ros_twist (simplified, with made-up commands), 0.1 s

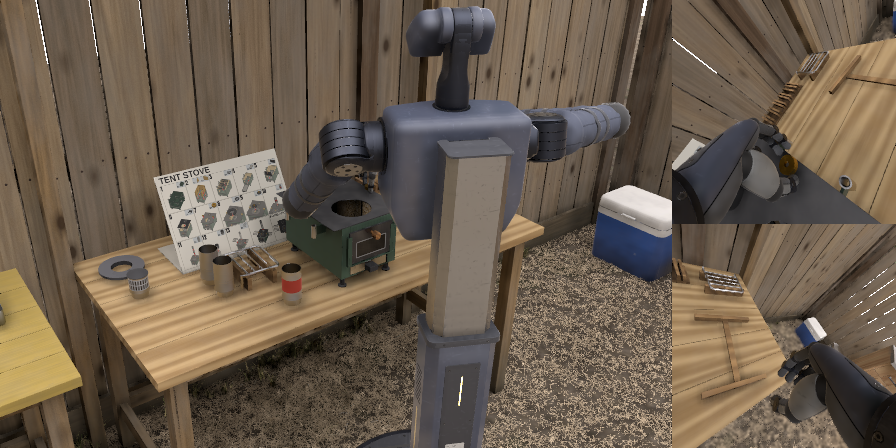R 564 -321 979, 1 1 -100, 86 -50 0, 28, tips 15 25 124, 21 68 125, 4 69 125, -13 69 122, -28 71 109. L 602 51 943, 3 0 -100, -100 6 -3, 39, tips 15 -20 124, 24 -74 126, 6 -73 125, -10 -40 66, -21 -39 60. Base. Camera -1336 480 1836, 88 -15 -46, -16 -99 1

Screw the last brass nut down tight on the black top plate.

right_twist: {linear: {x: 0.000, y: 0.000, z: 0.000}, angular: {x: 0.00, y: 0.00, z: 0.00}}
right_gripper: {position: 0.028}
right_thumb: {thumb_x: 0.000, thumb_y: 0.000, thumb_z: 0.000}
right_index: {index_x: 0.000, index_y: 0.000, index_z: 0.000}
right_middle: {middle_x: 0.000, middle_y: 0.000, middle_z: 0.000}
right_ring: {ring_x: 0.000, ring_y: 0.000, ring_z: 0.000}
right_little: {little_x: 0.000, little_y: 0.000, little_z: 0.000}
left_twist: {linear: {x: 0.039, y: 0.000, z: 0.011}, angular: {x: -0.06, y: -0.27, z: 0.06}}
left_gripper: {position: 0.039}
left_thumb: {thumb_x: 0.000, thumb_y: 0.000, thumb_z: 0.000}
left_index: {index_x: 0.000, index_y: 0.000, index_z: 0.000}
left_middle: {middle_x: 0.000, middle_y: 0.000, middle_z: 0.000}
left_ring: {ring_x: 0.000, ring_y: 0.000, ring_z: 0.000}
left_little: {little_x: 0.000, little_y: 0.000, little_z: 0.000}
cmd_vel: {linear: {x: 0.000, y: 0.000}, angular: {z: 0.00}}
